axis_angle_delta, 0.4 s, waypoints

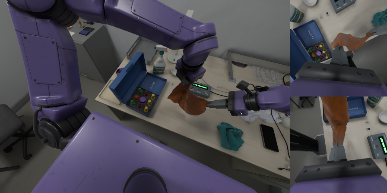R 416 -189 257, -1 62 -78, 100 1 0, 2. L 427 -26 336, 19 -14 -97, -58 -82 0, 2. Base. Head 25 62. Camera 108 27 697, 43 20 -88, 42 -91 0

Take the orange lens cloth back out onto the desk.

right position: 0.2 -0.3 1.1; rotation: -1.00 -0.04 0.01 9.5; gripper: 0.6
left position: -0.4 1.1 -1.8; rotation: 0.02 0.00 -1.00 18.5; gripper: 0.0
base: 0.0 0.0 0.0
head: -0.3 -0.1
